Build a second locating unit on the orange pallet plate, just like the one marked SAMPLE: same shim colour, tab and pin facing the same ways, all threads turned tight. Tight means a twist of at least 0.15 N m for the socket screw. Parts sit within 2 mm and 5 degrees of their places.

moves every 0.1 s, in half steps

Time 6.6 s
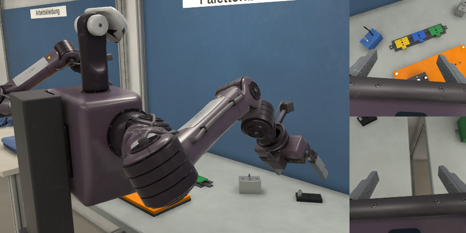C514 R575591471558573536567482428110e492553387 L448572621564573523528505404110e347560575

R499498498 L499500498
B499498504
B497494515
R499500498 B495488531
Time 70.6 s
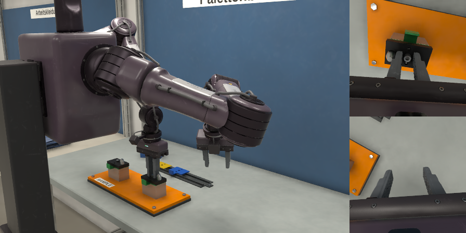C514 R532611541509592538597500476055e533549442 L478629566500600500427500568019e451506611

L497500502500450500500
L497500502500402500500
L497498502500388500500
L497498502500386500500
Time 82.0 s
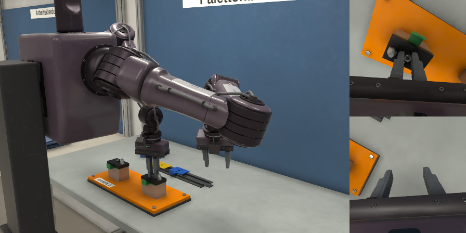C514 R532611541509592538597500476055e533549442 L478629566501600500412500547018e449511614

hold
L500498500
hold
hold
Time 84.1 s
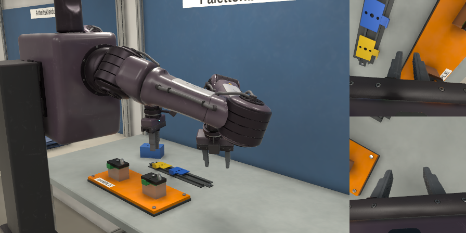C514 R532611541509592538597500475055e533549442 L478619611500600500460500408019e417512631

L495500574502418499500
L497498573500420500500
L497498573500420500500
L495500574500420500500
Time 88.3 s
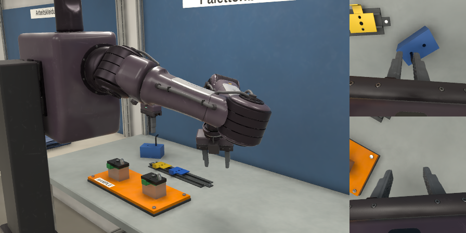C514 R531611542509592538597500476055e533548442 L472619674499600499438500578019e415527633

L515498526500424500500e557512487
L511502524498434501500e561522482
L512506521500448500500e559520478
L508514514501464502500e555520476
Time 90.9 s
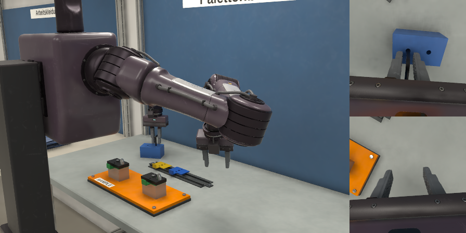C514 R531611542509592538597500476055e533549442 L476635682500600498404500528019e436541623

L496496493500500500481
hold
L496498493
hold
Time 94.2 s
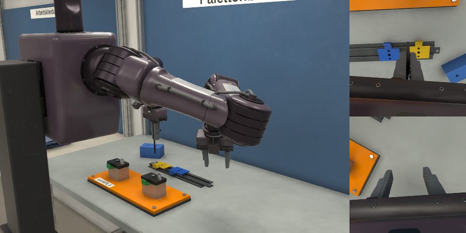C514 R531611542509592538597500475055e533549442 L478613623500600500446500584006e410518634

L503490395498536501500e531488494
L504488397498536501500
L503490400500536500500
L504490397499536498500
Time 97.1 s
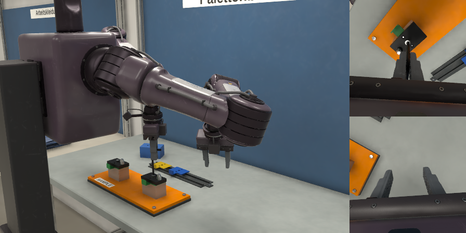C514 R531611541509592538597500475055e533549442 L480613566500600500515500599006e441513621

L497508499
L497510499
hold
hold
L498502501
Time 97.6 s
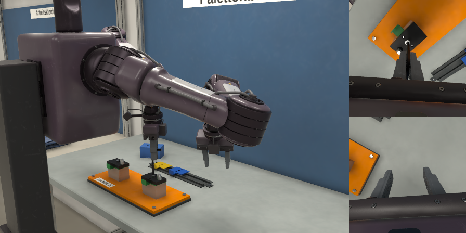C514 R531611541509592538597500476055e533549442 L480613566500600500515500599006e441513621

L497496502
L497496499
hold
hold
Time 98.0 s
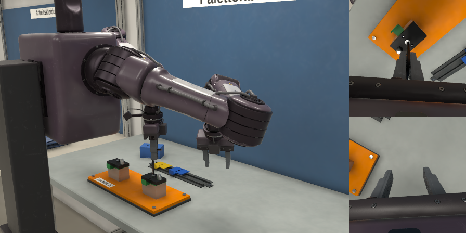C514 R532611541509592538597500475055e533549442 L480613566501600500515500599006e441513621

L497500499
L497504499
L498504501500498500500
L498502501502486499500
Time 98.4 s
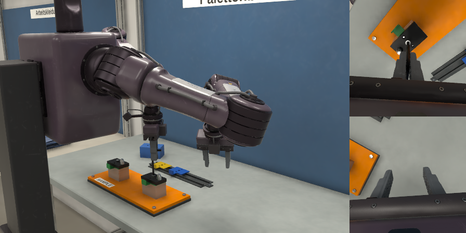C514 R532611541509592538597500475055e533549442 L480613566500600500514500599006e441514621

L497502502501478497500
L497502502501498497500
L498500501500520500500
L497500499500530500500
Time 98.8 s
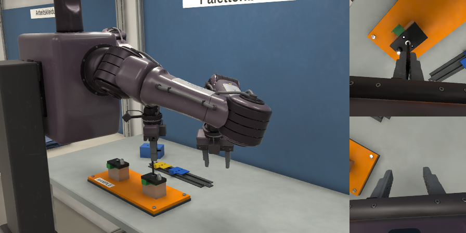C514 R531611541509592538597500475055e533549442 L480614566501600500513500599006e441514621

L497500499502528499500e504490495
L497502499502504499500
L498502501500482500500
L498502501500484500500
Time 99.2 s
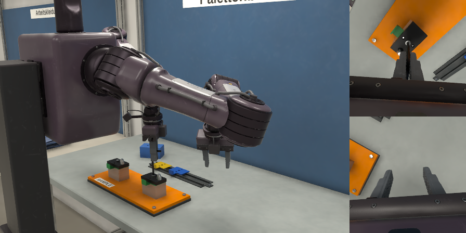C514 R532611541509592538597500475055e533549442 L480614566501600500517500598006e441514621

L498502501
hold
hold
L497500499499514498500
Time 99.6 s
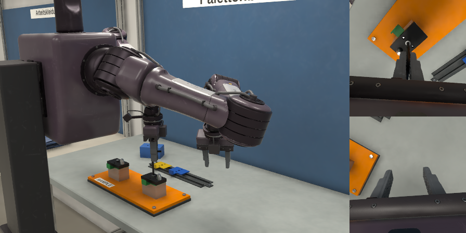C514 R532611541509592538597500475055e533549442 L480614566500600500516500599006e442514621

L497500499499530498500
L497500499501534497500
L497500499502536499500e504486495
L497500499502538499500
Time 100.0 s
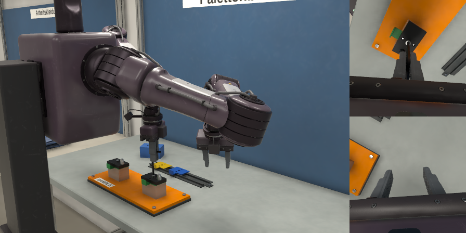C514 R532611541509592538597500475055e533549442 L480614565501600500540500591006e442513620

L496500500502536499500
L496500500499522498500
hold
L497500502502504499500
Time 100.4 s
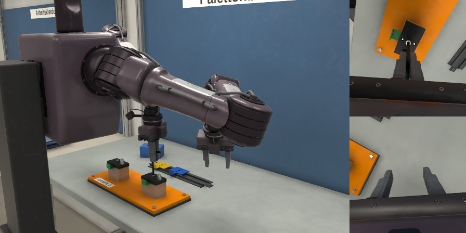C514 R532611541509592538597500475055e533549442 L480614565501600499551501586006e442512620

L497500502502504499500
L497500502502502499500
L497500502502490499500
L497500504500478500500
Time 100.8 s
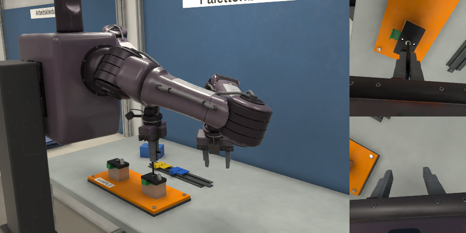C514 R532611541509592538597500475055e533549442 L480614565501600500546500589006e442512620

L497498504500478500500
L497492502500484500500
L497480502502492499500
L497470506502494499500
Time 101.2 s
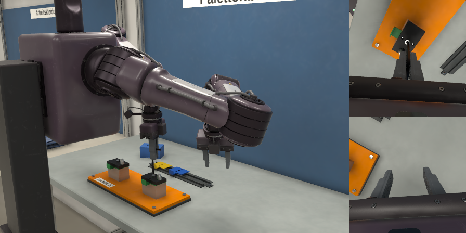C514 R532611541509592538597500475055e533549442 L480611566501600500536500593006e441512621

L495474537500484500500
L496482571500472500500e444490531
L494494595500462500500e431496536
L493502607500456500500e431502532
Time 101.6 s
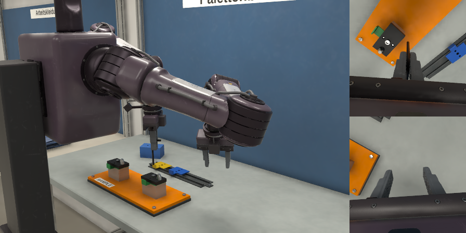C514 R532611541509592538597500476055e533548442 L479609582501600500514500599006e430510627

L494506611500454500500e433510528
L494508609500456500500e439512523
L493512607500456500500e445510517
L493512607502456499500
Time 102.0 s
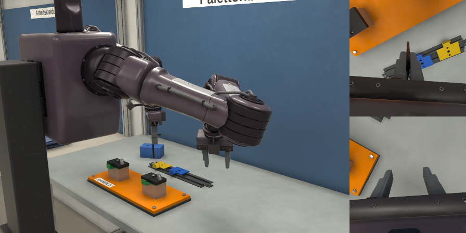C514 R531611541509592538597500475055e533549442 L478611607501600499479501598006e416512632

L493510607502456499500
L493512607500456500500
L494512609500456500500
L495512606500456500500e497508502
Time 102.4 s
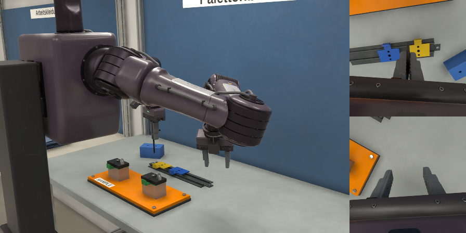C514 R531611542509592538597500475055e533549442 L478614631501600499447501585006e408515634

L495512606502456499500e507510501
L495510606502456499500e512514500
L495510606502456499500e524512498
L495512606501456502500
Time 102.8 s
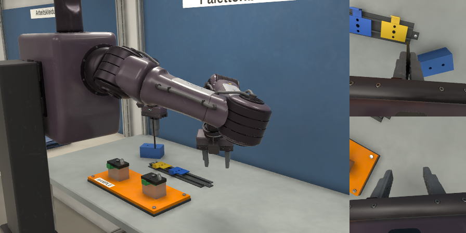C514 R531611542509592538597500475055e533549442 L477617655501600500422501562006e410517634

L494510604500456500500
L495510597502458499500
L496508583502466499500
L496506566503472501500
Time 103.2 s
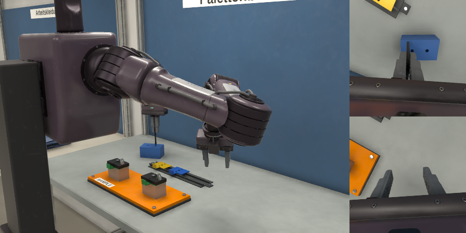C514 R531611542509592538597500475055e533549442 L476619676501600500407501537006e419523632

L495504549503478501500
L497502531502486499500
L497500515500494500500
L498496501500498500500
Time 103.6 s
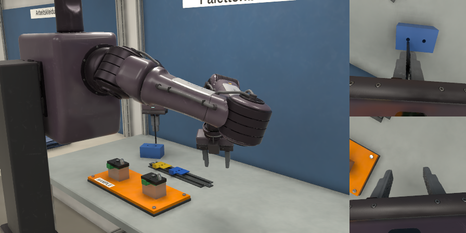C514 R531611542509592538597500475055e533549442 L476620682501600500404501528006e426526630

hold
hold
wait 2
L497500495
L496500493
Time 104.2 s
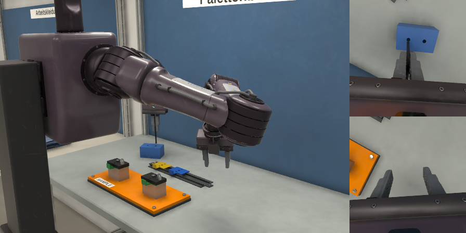C514 R531611542509592538597500475055e533549442 L476620682501600500404501528006e425526630

hold
hold
L497504495500502500500
L498514492501504502500
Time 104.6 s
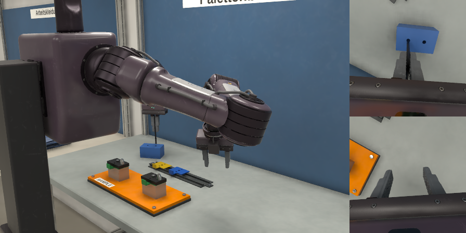C514 R531611542509592538597500475055e533549442 L476621682501600500404501529006e425526630

L496518493
L497518495
L498526497
L498538497
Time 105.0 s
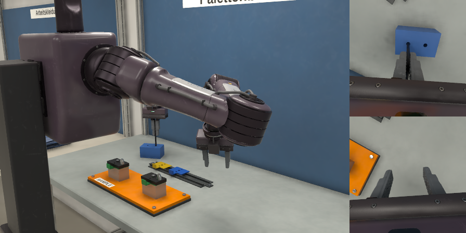C514 R531611542509592538597500475055e533549442 L476626681500600501405500530006e427529630

L496538497
L498530497
L498522497
L495514496
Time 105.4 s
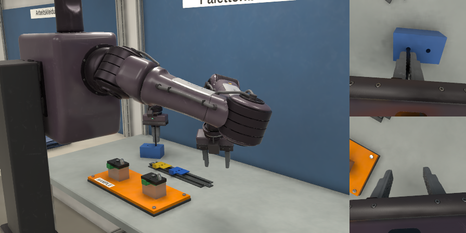C514 R531611542509592538597500475055e533549442 L476633681500600501405500530006e429535628

hold
hold
hold
L498498497
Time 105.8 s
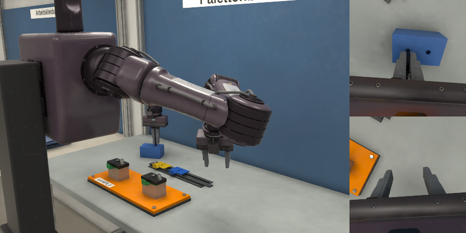C514 R531611542509592538597500476055e533549442 L476634681500600501405500530006e429535628

L498498497500500500514
hold
hold
hold
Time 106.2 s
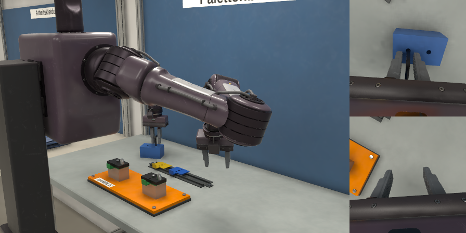C514 R531611542509592538597500475055e533549442 L476634681500600501405500530020e430535628

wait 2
L497496495
hold
L497494495
L497474495
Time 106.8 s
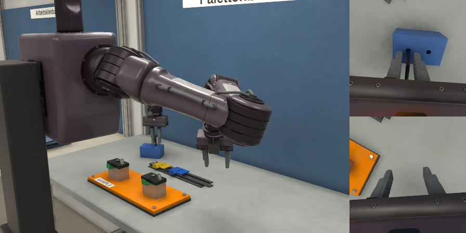C514 R531611542509592538597500475055e533549442 L476634681500600501405500530020e429535628

L495452496e492466507
L493436492503500498500
L490430487507500496526
L484440479512500493500
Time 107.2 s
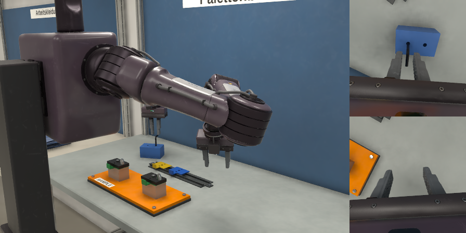C514 R531611542509592538597500476055e533548441 L476622680502600504405501530020e420525632

L480454472518500488500e401484519
L480460468523500485500e392500512
L480458468525500484500e403504504
L483460470523500485500
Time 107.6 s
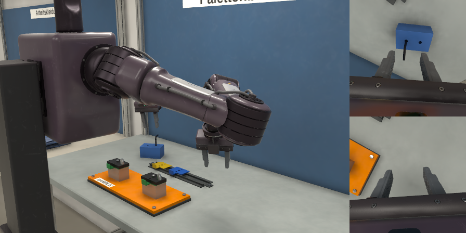C514 R531611542509592538597500476055e533549442 L471612674512597520405506531046e396523635

L488468475518500488500
L493480479512500493500
L497490490505500497500
hold
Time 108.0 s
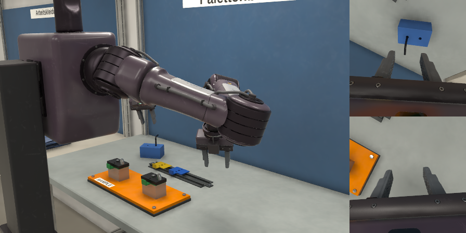C514 R531611541509592538597500475055e533549442 L469607670518594530405509531046e387523634

L499500498
hold
hold
hold
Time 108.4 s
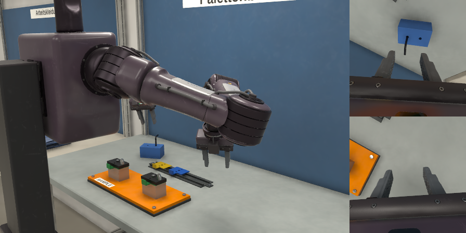C514 R531611542509592538597500476055e533549442 L469608671518594530405509531046e386523634

hold
hold
hold
hold
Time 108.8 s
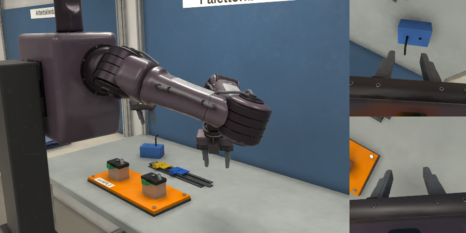C514 R531611542509592538597500475055e533549442 L469608671518594530405509531046e387523634

hold
hold
hold
hold
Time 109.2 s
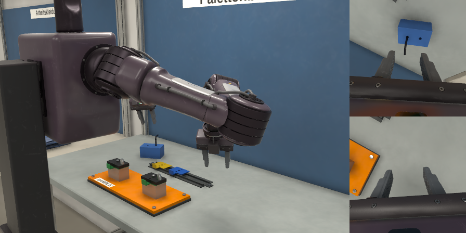C514 R531611542509592538597500475055e533549442 L469608671518594530405509531046e387523634

done
